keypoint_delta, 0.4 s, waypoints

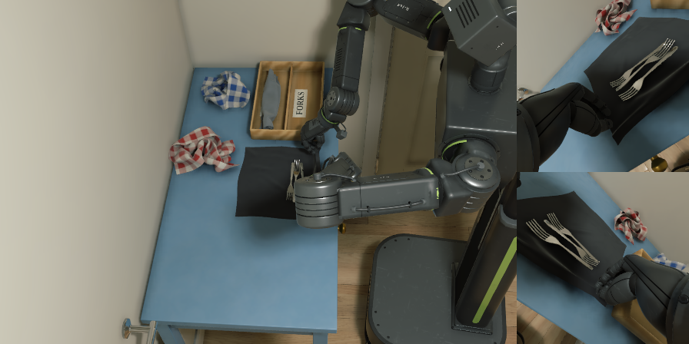R 59 1340 1090, 14 99 -1, -99 14 8, 0, tips 13 39 102, 18 45 105, 3 45 105, -11 41 102, -23 43 92. L 38 1340 889, 11 99 -1, 99 -11 -8, 6, tips 12 -30 104, 18 -49 105, 3 -49 105, -11 -50 102, -23 -50 92. Base. Camera 2154, -6 79 60, 100 8 0

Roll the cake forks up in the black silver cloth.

R500500500504499500495501500t501507497i500493497m501497499r500500500l500500500 L512501501495503500467500503t500508500i500493500m500492500r500493500l500492500 B500500500
